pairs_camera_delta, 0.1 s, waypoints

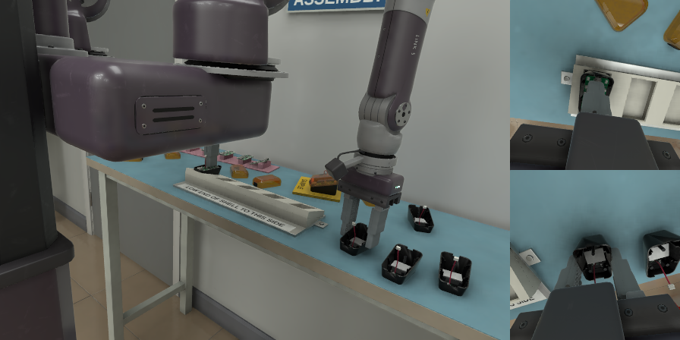R 191 116 603, -9 95 29, 65 28 -71, 42. L -116 -23 871, -8 95 30, 78 25 -58, 0. Base. Camera 302, 8 -95 -30

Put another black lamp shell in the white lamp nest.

R: position x=+1 y=-8 z=-1 rotation rx=-0.1 ry=+0.0 rz=-0.2 grip=-9 | L: position x=-2 y=+7 z=+2 rotation rx=+0.2 ry=+0.7 rz=-0.4 | base forward=+0 left=+0 turn_left=+0.0
